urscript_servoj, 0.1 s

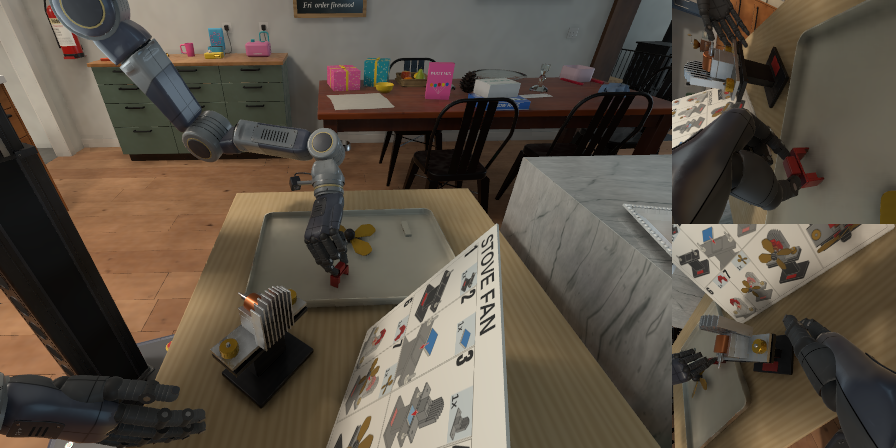R joints 42 12 -30 85 60 -81 31, 472 -115 124, -16 94 -29, 84 -3 -54, 29, tips 55 104 74, 27 143 97, 4 154 102, -18 145 97, -40 123 85. L joints 41 32 -40 63 64 -72 -118, 568 222 47, 50 -3 -87, 6 100 0, 12, tips 15 -27 124, 15 -64 126, 6 -44 74, -10 -40 66, -22 -39 60. Torso joints 663. Base. Camera 801 -249 497, -37 74 -56, 90 45 -1
servoj([0.7365, 0.2165, -0.5162, 1.4779, 1.0557, -1.4128, 0.5430]) # right
rq_move(177) # right
set_thumb([0.055, 0.104, 0.074]) # right
set_index([0.027, 0.143, 0.097]) # right
set_middle([0.004, 0.154, 0.102]) # right
set_ring([-0.018, 0.145, 0.097]) # right
set_little([-0.040, 0.123, 0.085]) # right
servoj([0.7190, 0.5660, -0.7052, 1.0987, 1.1240, -1.2565, -2.0550]) # left
rq_move(224) # left
set_thumb([0.015, -0.027, 0.124]) # left
set_index([0.015, -0.064, 0.126]) # left
set_middle([0.006, -0.044, 0.074]) # left
set_ring([-0.010, -0.040, 0.066]) # left
set_little([-0.022, -0.039, 0.060]) # left
set_torso([0.663])
set_base([0.000, 0.000, 0.0000])

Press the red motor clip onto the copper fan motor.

set_thumb([0.055, 0.104, 0.075]) # right
set_index([0.027, 0.144, 0.096]) # right
rq_move(255) # left
set_thumb([0.016, -0.041, 0.121]) # left
set_index([0.017, -0.051, 0.121]) # left
set_middle([0.006, -0.044, 0.071]) # left
set_ring([-0.010, -0.040, 0.063]) # left
set_little([-0.021, -0.039, 0.057]) # left
